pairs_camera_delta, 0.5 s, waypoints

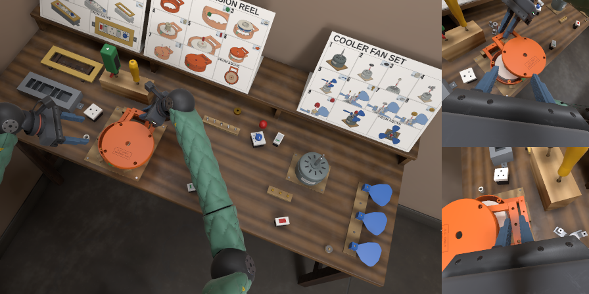R -261 -114 1236, -67 9 74, 36 -83 42, 18. L -421 -51 1091, 65 10 75, 30 87 -38, 68. Base. Camera 1201, 9 -42 -90

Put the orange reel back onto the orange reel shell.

R: position x=-11 y=+1 z=+10 rotation rx=-0.1 ry=+0.0 rz=+0.1 grip=-18 | L: position x=+0 y=+0 z=+0 | base forward=+0 left=+0 turn_left=+0.0
